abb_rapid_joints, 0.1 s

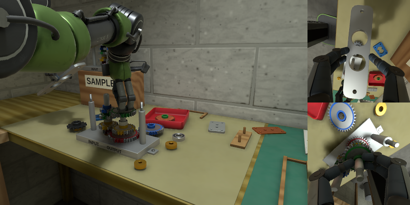R joints -15 -9 110 25 -71 136, 431 -89 107, 0 -4 -100, -55 -84 3, 15, tips 0 -17 128, 12 15 130, -12 15 130. L joints -10 -12 126 -11 -77 -161, 432 176 189, -2 -4 -100, 98 17 -3, 47, tips 0 32 145, 12 -30 146, -12 -35 146. Torso joints 792. Base. Camera -14 -484 286, 81 53 -26, 54 -84 -2
T_ROB_R: MoveAbsJ [-14.6,-9.1,109.5,25.2,-71.4,135.6], vmax, fine, tool0;
T_ROB_R: g_MoveTo 15.0;
T_ROB_R: Set_thumb [0.0,-16.9,128.2];
T_ROB_R: Set_index [11.5,15.0,130.4];
T_ROB_R: Set_middle [-11.5,15.4,130.5];
T_ROB_L: MoveAbsJ [-9.7,-11.6,125.8,-10.9,-77.0,-160.6], vmax, fine, tool0;
T_ROB_L: g_MoveTo 47.1;
T_ROB_L: Set_thumb [0.0,32.0,144.9];
T_ROB_L: Set_index [11.5,-29.8,146.2];
T_ROB_L: Set_middle [-11.5,-34.5,145.9];
Set_torso [792.1];
Set_base [0.0,0.0,0.0];

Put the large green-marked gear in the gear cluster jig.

T_ROB_R: MoveAbsJ [-14.7,-9.3,107.0,25.6,-68.9,134.5], vmax, fine, tool0;
T_ROB_R: g_MoveTo 0.4;
T_ROB_R: Set_thumb [0.0,-7.2,123.1];
T_ROB_R: Set_index [11.5,4.2,123.7];
T_ROB_R: Set_middle [-11.5,4.2,123.6];
T_ROB_L: MoveAbsJ [-9.7,-11.6,125.9,-10.9,-77.1,-160.6], vmax, fine, tool0;
T_ROB_L: g_MoveTo 31.6;
T_ROB_L: Set_thumb [0.0,5.5,136.9];
T_ROB_L: Set_index [11.5,-12.7,141.1];
T_ROB_L: Set_middle [-11.5,-8.0,138.6];
Set_base [-0.1,-0.1,0.0];
